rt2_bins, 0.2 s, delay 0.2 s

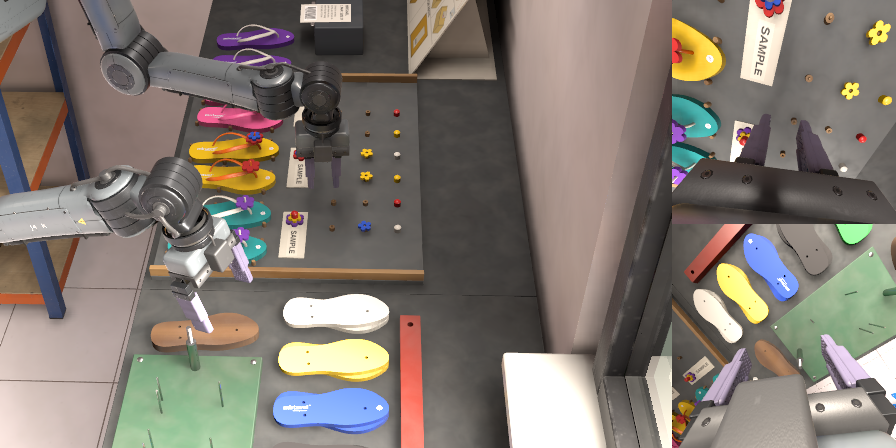R 545 -88 1005, 24 8 -97, 1 -100 -8, 94. L 454 347 868, -1 0 -100, 84 54 0, 35. Base. Camera 1195 -847 2080, -37 62 -69, 87 50 -1

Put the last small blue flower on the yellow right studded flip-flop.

0 128 128 128 128 128 128 0 158 119 124 127 129 118 159 128 128 128
